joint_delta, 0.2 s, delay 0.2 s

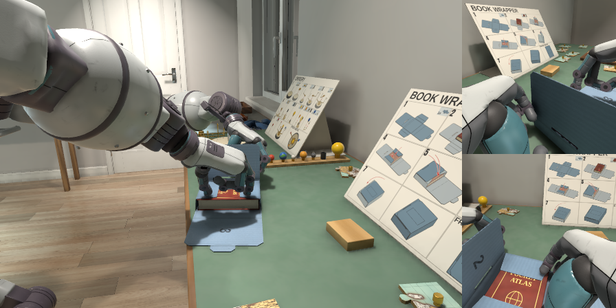R joints 148 37 -121 119 -131 45 -60, 734 29 852, 3 47 -88, 100 -8 -1, 41, tips 23 13 154, 22 105 154, 8 43 95. L joints 94 55 -56 99 98 -53 9, 778 165 836, -18 -49 -85, -85 52 -11, 27, tips 24 -26 133, 24 -91 136, 8 -54 93. Torso joints 272. Base. Camera 749 -667 1145, 0 96 -28, 100 -1 -3

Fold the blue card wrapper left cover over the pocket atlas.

R492497498497495499503499t498500500i499501500m500500500 L470500509537461573480499t500500500i500501499m500500500 B500500500
